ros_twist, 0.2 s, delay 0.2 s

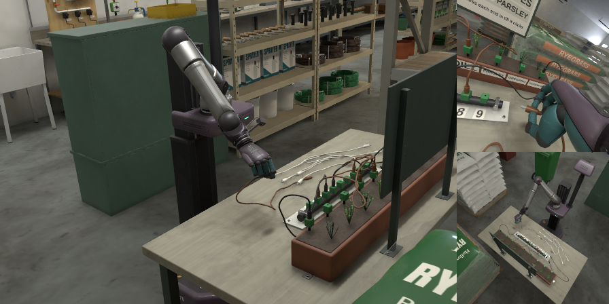R 534 -262 157, 28 11 -95, 90 -36 22, 0, tips 17 36 106, 19 57 108, 7 45 63, -10 43 56, -22 42 51. Base. Camera 1397 -1398 845, -62 68 -38, 75 66 -6

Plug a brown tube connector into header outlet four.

twist: {linear: {x: 0.007, y: 0.096, z: 0.006}, angular: {x: -0.48, y: 0.13, z: 0.52}}
gripper: {position: 0.000}
thumb: {thumb_x: 0.000, thumb_y: 0.000, thumb_z: 0.000}
index: {index_x: 0.000, index_y: 0.000, index_z: 0.000}
middle: {middle_x: 0.000, middle_y: 0.000, middle_z: 0.000}
ring: {ring_x: 0.000, ring_y: 0.000, ring_z: 0.000}
little: {little_x: 0.000, little_y: 0.000, little_z: 0.000}
cmd_vel: {linear: {x: 0.000, y: 0.000}, angular: {z: 0.00}}
